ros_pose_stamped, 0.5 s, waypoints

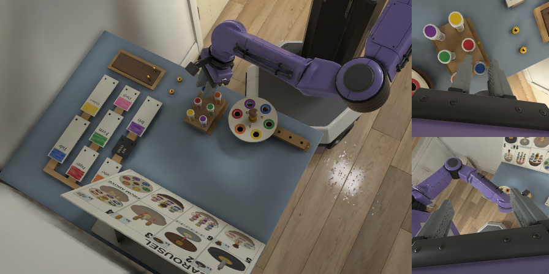R 356 -66 582, 24 75 -61, 83 -49 -27, 94. L 488 -15 68, 39 -12 -91, -29 -96 0, 29. Camera 775 455 1137, -17 -31 -93, -75 66 -9
right_pose: {position: {x: 0.3561, y: -0.0660, z: 0.5825}, orientation: {x: -0.807, y: -0.395, z: -0.306, w: 0.316}}
right_gripper: {position: 0.0940}
left_pose: {position: {x: 0.4878, y: -0.0151, z: 0.0675}, orientation: {x: 0.968, y: -0.144, z: 0.205, w: 0.029}}
left_gripper: {position: 0.0288}

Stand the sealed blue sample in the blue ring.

right_pose: {position: {x: 0.3560, y: -0.0660, z: 0.5825}, orientation: {x: -0.807, y: -0.395, z: -0.306, w: 0.316}}
left_pose: {position: {x: 0.4878, y: -0.0149, z: 0.0670}, orientation: {x: 0.968, y: -0.144, z: 0.205, w: 0.029}}
left_gripper: {position: 0.0000}
